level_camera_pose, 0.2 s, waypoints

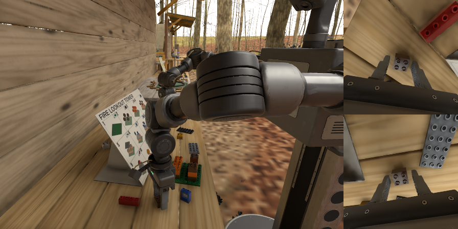R -27 458 1050, 0 100 0, -2 0 100, 50. L -31 457 472, 0 100 0, -43 0 90, 50. Base. Camera 1237, 0 34 94, 100 -1 0
R493614513500600500498500600050 L492614368500600500457500590050 B500500500

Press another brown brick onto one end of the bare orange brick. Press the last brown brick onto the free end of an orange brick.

R493614513500600500498500600010 L492614368500600500457500590010
